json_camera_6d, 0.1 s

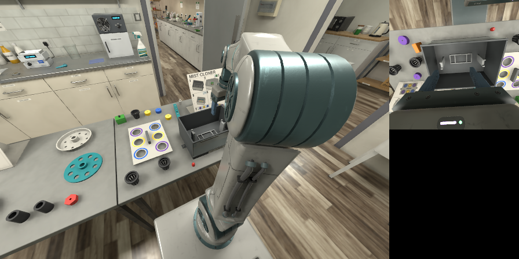R 124 -92 598, -3 66 75, -90 31 -30, 76. Base. Camera 1431, 0 -71 -71
{"arm": {"position": [0.124, -0.092, 0.598], "rotation": [0.434, 0.686, -0.584, -0.901, 0.312, -0.303], "gripper": 0.076}, "base": [0.000, 0.000, 0.000]}

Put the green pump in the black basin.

{"arm": {"position": [0.069, -0.092, 0.606], "rotation": [0.439, 0.708, -0.552, -0.897, 0.316, -0.309], "gripper": 0.076}, "base": [0.000, 0.000, 0.000]}
